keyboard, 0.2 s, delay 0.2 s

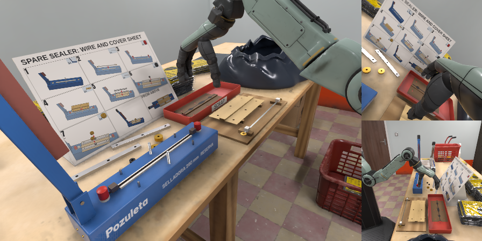R 36 207 630, 2 100 -1, -76 2 65, 103, tips 19 -5 149, 27 118 150, 5 118 150, -16 118 146. Base. Camera 352, -4 48 88, 100 9 0

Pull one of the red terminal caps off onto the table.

> x1
